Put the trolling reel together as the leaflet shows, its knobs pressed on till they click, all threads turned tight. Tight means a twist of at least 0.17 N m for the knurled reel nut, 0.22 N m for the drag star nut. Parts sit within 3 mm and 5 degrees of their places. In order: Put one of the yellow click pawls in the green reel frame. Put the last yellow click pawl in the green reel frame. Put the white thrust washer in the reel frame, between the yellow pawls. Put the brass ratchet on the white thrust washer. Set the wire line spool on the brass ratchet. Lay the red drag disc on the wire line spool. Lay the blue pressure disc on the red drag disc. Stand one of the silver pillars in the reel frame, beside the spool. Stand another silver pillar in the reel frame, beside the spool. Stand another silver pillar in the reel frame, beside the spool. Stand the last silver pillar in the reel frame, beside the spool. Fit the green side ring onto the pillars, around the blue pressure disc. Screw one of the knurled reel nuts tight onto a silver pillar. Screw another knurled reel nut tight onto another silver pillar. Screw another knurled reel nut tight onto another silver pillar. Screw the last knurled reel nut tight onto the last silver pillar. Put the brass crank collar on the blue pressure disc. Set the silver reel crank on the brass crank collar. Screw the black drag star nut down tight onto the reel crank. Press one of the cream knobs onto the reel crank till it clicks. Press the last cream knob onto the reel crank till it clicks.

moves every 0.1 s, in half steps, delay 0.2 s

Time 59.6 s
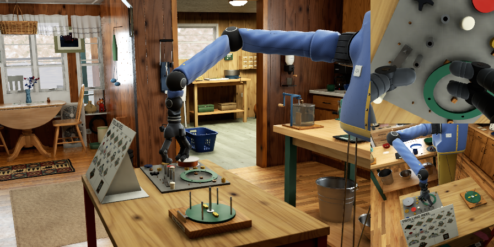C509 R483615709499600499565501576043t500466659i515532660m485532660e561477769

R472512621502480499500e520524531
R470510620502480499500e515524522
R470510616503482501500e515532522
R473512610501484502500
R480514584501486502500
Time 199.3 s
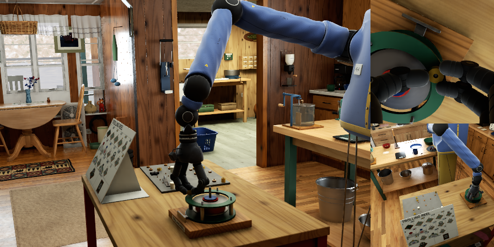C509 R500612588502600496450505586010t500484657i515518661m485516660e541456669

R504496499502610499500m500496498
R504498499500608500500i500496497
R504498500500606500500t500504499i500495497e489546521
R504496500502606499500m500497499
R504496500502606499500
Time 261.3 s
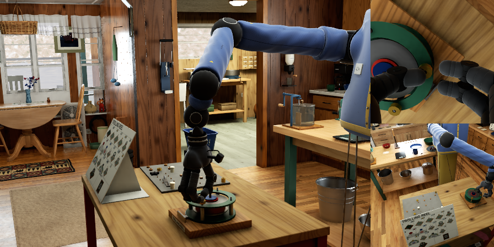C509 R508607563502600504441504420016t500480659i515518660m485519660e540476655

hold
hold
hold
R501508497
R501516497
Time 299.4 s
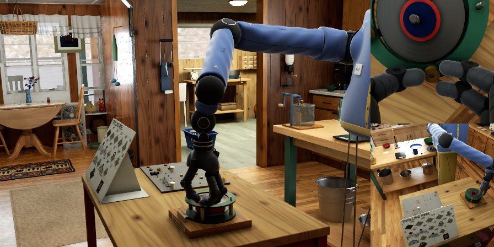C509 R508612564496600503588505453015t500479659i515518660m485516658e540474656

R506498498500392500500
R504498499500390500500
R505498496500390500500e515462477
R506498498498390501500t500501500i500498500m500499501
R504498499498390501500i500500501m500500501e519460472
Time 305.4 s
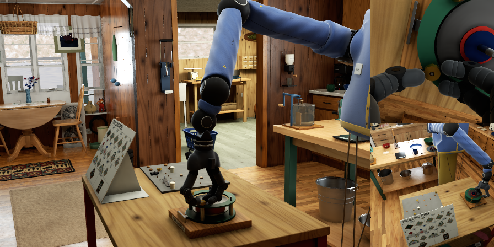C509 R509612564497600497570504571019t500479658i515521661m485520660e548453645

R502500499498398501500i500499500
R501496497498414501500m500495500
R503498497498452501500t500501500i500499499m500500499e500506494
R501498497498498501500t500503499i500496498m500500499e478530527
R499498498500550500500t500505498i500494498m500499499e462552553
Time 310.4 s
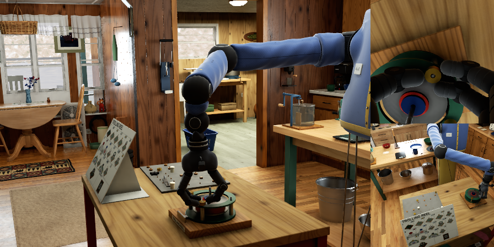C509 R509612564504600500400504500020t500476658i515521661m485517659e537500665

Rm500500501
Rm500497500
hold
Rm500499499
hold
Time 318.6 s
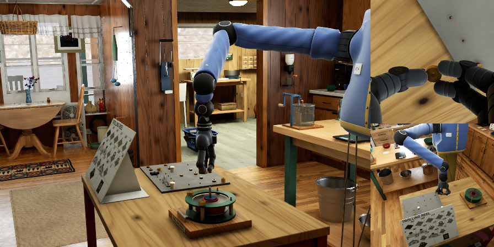C509 R517614655501600501517499599010t500482659i515516660m485513659e546470741

R517480391497416497500e475478405
R517480389497416497500e479476403
R519480391497416499500e483476397
R517478391496418500500e488476400
R517480391496418500500
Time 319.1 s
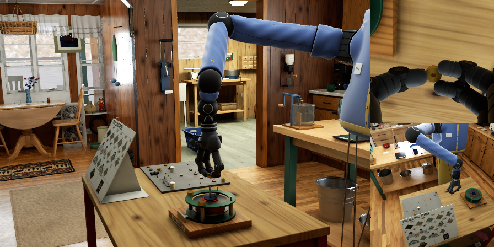C509 R521610626503600501443501582010t500482659i515516660m485513659e540462714

R518480393496418500500
R516484400496424500500
R512494423496442500500
R509506450497462499500
R506508476497482499500
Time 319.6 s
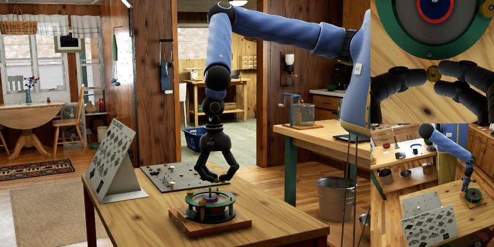C509 R524606600504600500404504527010t500482659i515516660m485513659e539457689

Rt500502499m500499500
hold
hold
R500498500
R497500503
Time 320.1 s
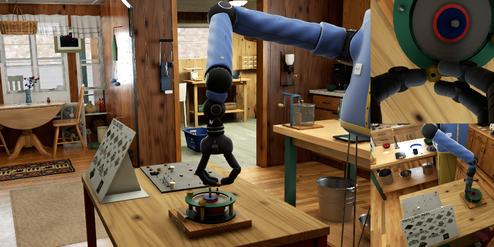C509 R525607597505600499402505519010t500482659i515516660m485513660e539457686

R497502503
R500502500
R502502499
R502502499
R504502499
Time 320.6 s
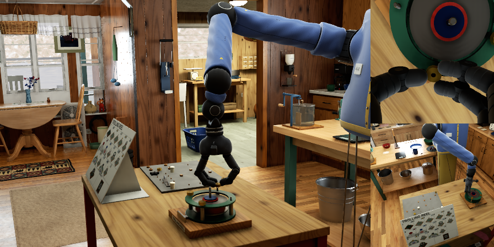C509 R524608598505600499402505519010t500482659i515516660m485513660e539458686

R503502497
R503504497
R502504499
R502502499
hold
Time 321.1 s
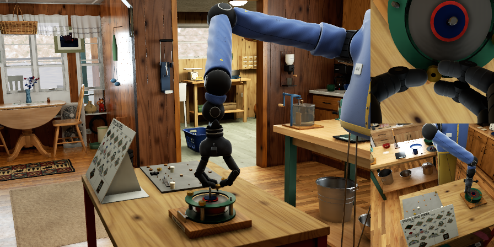C509 R524610598505600499402505519010t500482659i515516660m485513660e539459686

hold
hold
hold
R504498499
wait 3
R504500499500508500500t500503499i500495497
R504504499500522500500
R504504499500546500500i500494497
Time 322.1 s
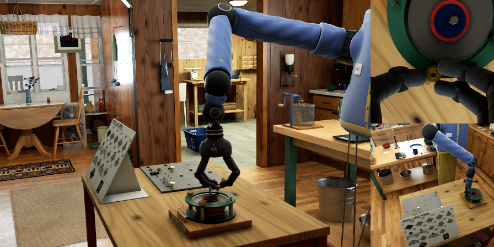C509 R524610598504600499402505521010t500482659i515516660m485513660e538460687

R504502499500570500500t500503499m500498499e492532520
R503500497502588499500i500493497m500497499
R503500497502598499500t500504498
R503500497500602500500
R503500497500604500500
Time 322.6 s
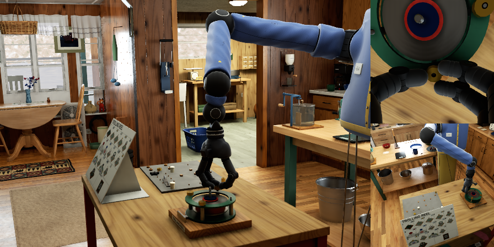C509 R524611598503600497435504576010t500483659i515516660m485513660e537467692

R501500497500602500500
R501500497500600500500e496540512
R501500497500598500500
R501500497500598500500
R501500497500600500500
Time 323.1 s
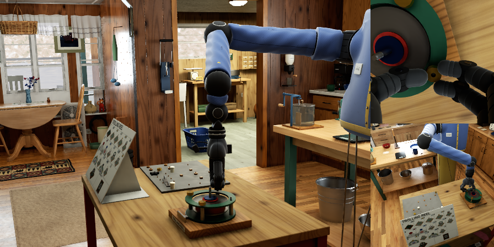C509 R524611597499600496522505597010t500482659i515516660m485513660e536477698

R499500498499600498500e498532501
R499500498499598498500
R500500500502598499500
R500500500502598499500
R500500500500598500500
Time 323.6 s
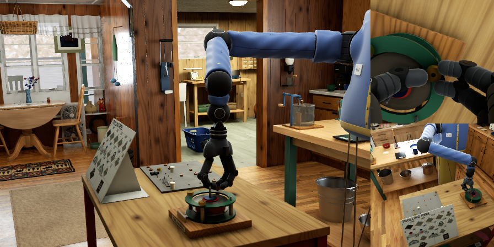C509 R523611597496600498590504543010t500482658i515516660m485513660e535486699

R500500500500598500500e497530499
R500500500500598500500
R500500500500598500500
R501500502500598500500
R501500502500600500500e500530494
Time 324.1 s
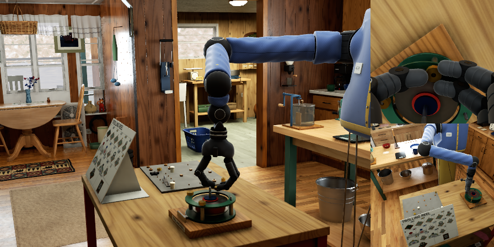C509 R523611597496600502589504455010t500483658i515516660m485513660e535494699

R501500502502602499500
R501500502502600499500
R501500502500594500500e500506500
R501500502500592500500e498486494
R501500502500596500500
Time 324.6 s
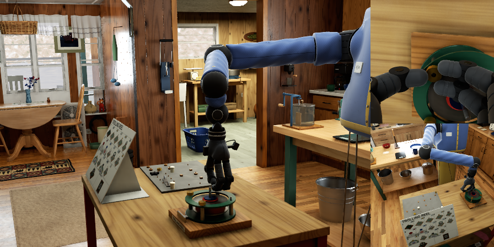C509 R523611598499600504520504402010t500483658i515516660m485513660e535499698

R501500502500600500500e501522508
R501500502500598500500e501502504
R503500501500594500500e499488503
R503500501500592500500
R503502501499596498500t500504499i500493495m500498498e502526516
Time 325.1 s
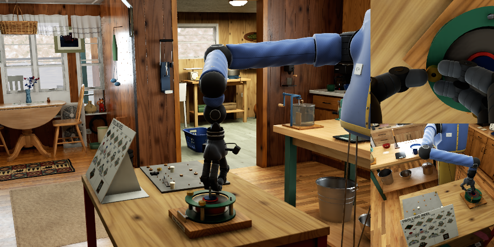C509 R524611598502600503437504422009t500483658i515516661m485512660e535498698

R501502502499588498500t500502500i500495497m500499499
R500502500500552500500t500501500i500499499e501508502
R497500499t500499500i500501500m500501501
Rt500497500i500503500m500503501e499490498
Rt500497500i500505501m500505501
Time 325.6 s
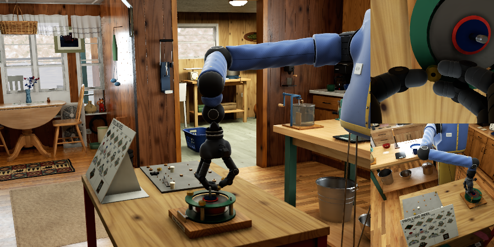C509 R524611598504600501405504470010t500481658i515516660m485512659e535500701

Rt500497500i500504500m500504500
Rt500498500i500502500
R503498497500488500500t500498500
R506496493500450500500t500499500
R507492491501414502500t500501500m500503500e495472476
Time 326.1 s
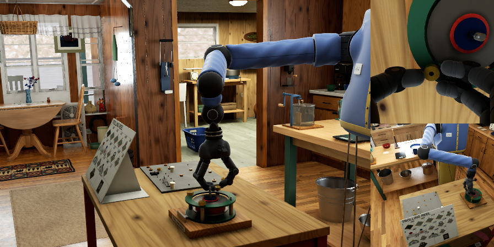C509 R523611598504600501406504467018t500478658i515521660m485517660e535499700

R506492493501396502500
R503494497501396502500t500501501
R502498499500396500500e500468483
R501498497500396500500
R503498497501396502500m500501500
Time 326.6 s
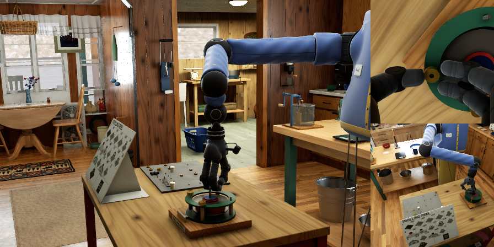C509 R524611597501600504466504406019t500478658i515520660m485519660e535491696

R506502498501396502500e501472487
R502496499501396502500
R501498497500396500500
R503496497500396500500e502468495
R504498499500398500500
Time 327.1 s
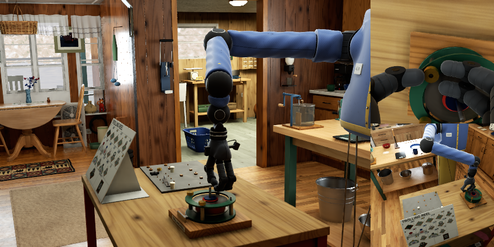C509 R524611597497600504558505418020t500478659i515520660m485520660e535482693

R504498499500400500500e504464499
R504498499500400500500
R503496497501400502500
R504498499498402501500e504472500
R504498499500402500500
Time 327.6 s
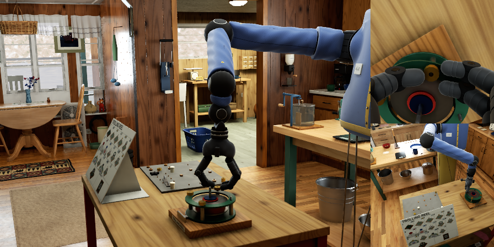C509 R524611597496600501600504497020t500478659i515520660m485520660e536473692

R502498499500400500500
R502498499498400501500e506470493
R503498501498400501500
R502496499500400500500
R502496499501402502500
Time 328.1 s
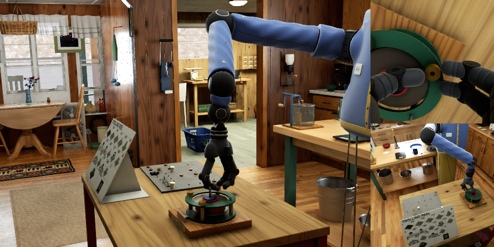C509 R524611597497600497563504578019t500478659i515520660m485520660e538463690

R501498497500402500500e508468476
R504498499500400500500
R502498499498398501500
R502498499498396501500e512466468
R501498497500396500500
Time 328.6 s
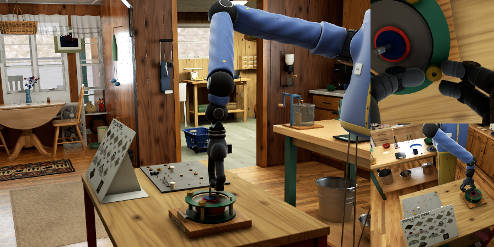C509 R524611597501600496476504597019t500478659i515520660m485520660e540454684

R503496497500396500500t500505500i500495500m500495500
R506498498500394500500
R506496498500398500500t500505500i500495500
R505496496500432500500t500504500i500500499m500501501
R504498494498478501500t500499499i500498498m500499499e496510501
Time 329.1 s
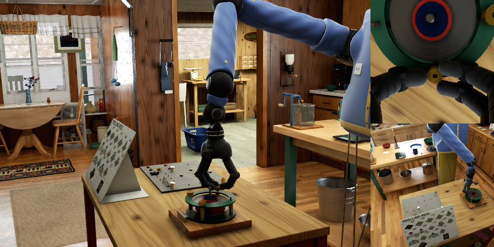C509 R524611598504600499407504536012t500483659i515518661m485517660e545444671

R502498495498530501500t500500498i500496498m500497498e480540539
R500498496500568500500t500502497i500494497m500494497
R503498497500588500500i500495498m500494498
R505498496500598500500t500504499
R505498496500604500500
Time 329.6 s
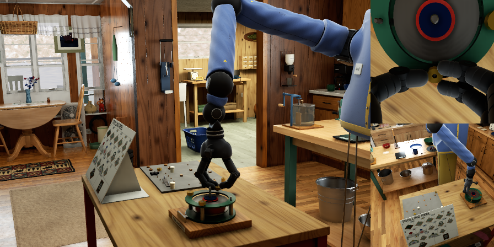C509 R524611597503600497420504560011t500483657i515516660m485518660e542449679

R505498496500606500500t500501500i500497499m500495498
R506500498499606498500i500497499e487546533
R506500498499604498500
R507500497502602499500
R507498497502602499500
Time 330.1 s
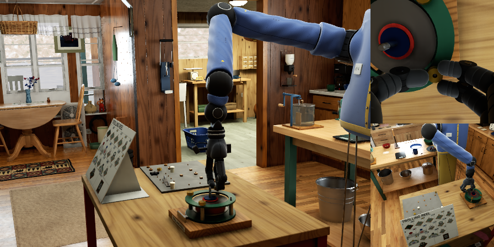C509 R523611597500600495502505600011t500483658i515516660m485518661e538460689

R507498497500602500500
R507500497500602500500e492542514
R507500497499600498500e494538507
R507500495499600498500
R507500495502602499500
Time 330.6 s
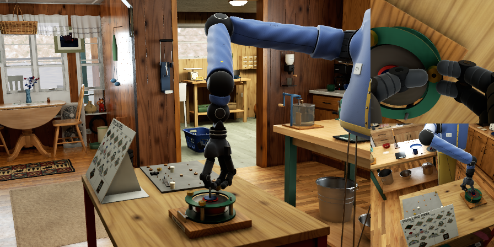C509 R523611597496600497580505559011t500482658i515515660m485516661e536470693

R507500495502602499500e494542496
R506500493500598500500e497520493
R506500493499592498500e498516494
R504500494499588498500
R505500496500594500500
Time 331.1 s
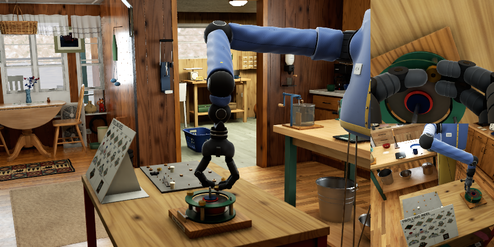C509 R523611598496600501597505476011t500482658i515515660m485515660e536476693

R505500496500602500500e496540501
R503500497500606500500
R503500497500606500500
R503502497499606498500e498540507
R503502497499606498500
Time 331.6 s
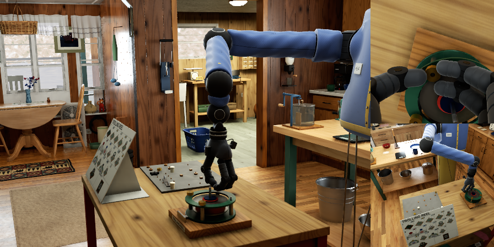C509 R523611598498600504541505409010t500481658i515515660m485514659e535485694

R503500497500606500500
R504500499500606500500
R504502499500606500500e500538513
R505502496500604500500
R505500496500602500500
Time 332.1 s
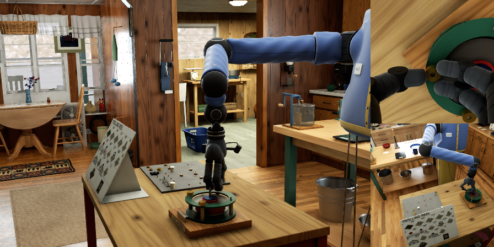C509 R524611598502600504449504414010t500481658i515515660m485514659e535494697

R505500496499600498500e502536516
R503500497499600498500
R503500497500576500500i500499499m500501500e502520510
R500500496500538500500t500500499i500502500m500503501e499500498
Rt500497500i500504500m500505501
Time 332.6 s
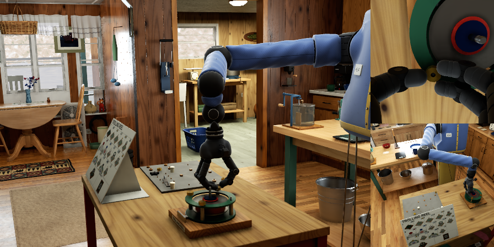C509 R524611598504600501402504481010t500482658i515515660m485514659e535501701

Ri500505500m500506501
Rt500497501m500505501
Ri500502500m500502500
hold
hold
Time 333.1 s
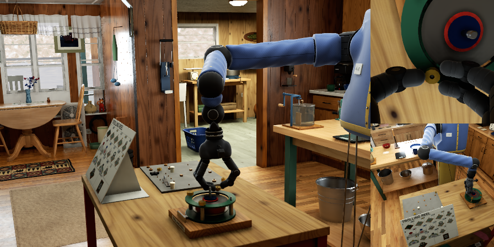C509 R524611597505600501401505486019t500478658i515520660m485520660e535500700

R504496499501458502500e498484490
R504496499501418502500
R503496497500400500500e497466480
R501496497500398500500
R502496499501396502500
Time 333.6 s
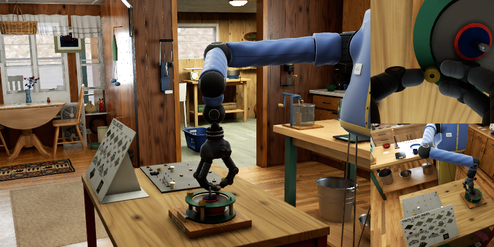C509 R524611597504600502419504442019t500478659i515520660m485520660e535495698

R504498499501396502500e500470483
R503498497500396500500
R503498497500398500500
R504498499501398502500e501466487
R504500499501396502500
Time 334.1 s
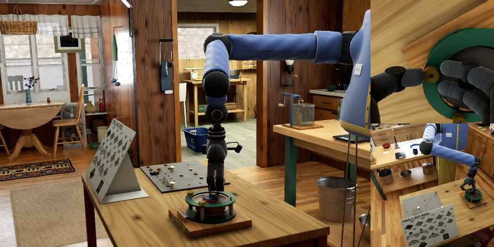C509 R524611597500600504500504400019t500478659i515520660m485520659e535486694

R501496497500396500500
R504498499502396499500e503468490
R502496499501396502500
R504498499501398502500t500501500e504464494
R504498499500400500500
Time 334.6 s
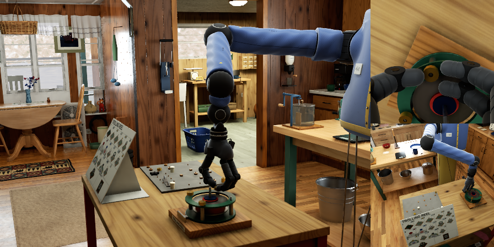C509 R524611597496600503582505443020t500478659i515520660m485520660e535476692

R503498497500400500500
R502498499500400500500e504470500
R504498499500402500500
R504498499498402501500e506468493
R504498499498402501500
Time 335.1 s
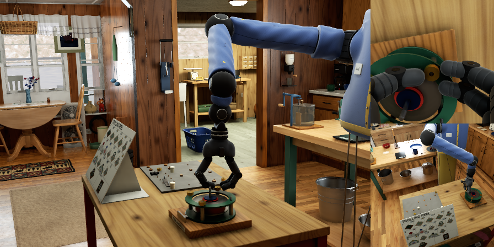C509 R524611597496600499595504531019t500478659i515520660m485520660e537467690

R502496499500400500500
R502498499500400500500e507470485
R501498497498400501500
R502496499498398501500
R502498499500396500500e510466471
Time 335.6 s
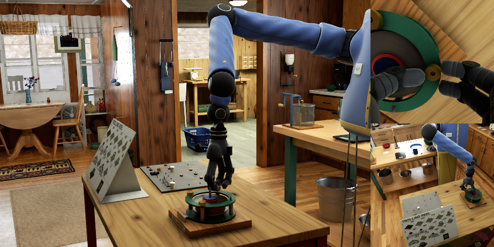C509 R524611597499600496533504594019t500479659i515520660m485520660e539458686

R501498497501396502500
R503498497500398500500
R502496499500398500500e514468458
R502498499500396500500t500503500i500497500m500497500
R504498499498394501500t500505500i500495500m500496500
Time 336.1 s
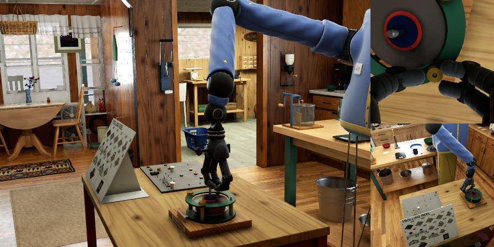C509 R524611597503600497443504582019t500479659i515520660m485520660e542448677

R506498498498396501500m500496500
R506496498500428500500t500504500i500499500m500496500
R505496496500474500500t500499500m500499500e499506492
R502498495500524500500t500500499i500497499m500498499e481536535
R502498495500564500500t500502497i500495497m500496497
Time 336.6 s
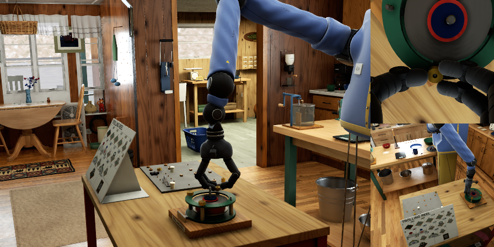C509 R524611598504600499403504525012t500483659i515518661m485518661e546441668

R503498497500586500500t500504497
R505498496500598500500
R505498496500604500500t500501500i500498499m500496499
R506496498500606500500
R506498498500606500500i500497499e485544535
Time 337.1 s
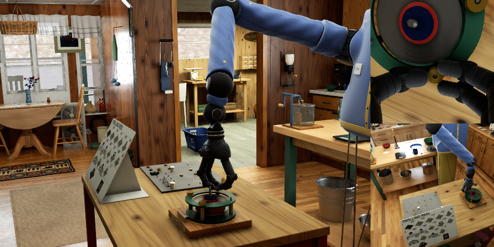C509 R524611597502600496446504584011t500484657i515517660m485518660e541452681

R506498498500604500500
R506498498502604499500
R506498498501602497500t500501500e489544523
R506498498499602498500t500502500i500495498
R506498498500602500500
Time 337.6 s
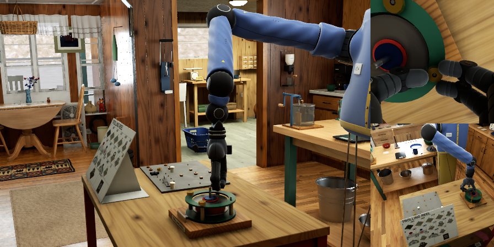C509 R523611597499600496536504593010t500483658i515517661m485515660e538462689

R506500498500602500500t500503499i500495497e492544507
R505500496502602499500t500504498m500498499
R505500496502602499500
R505500496500600500500e494540507
R505500496500598500500
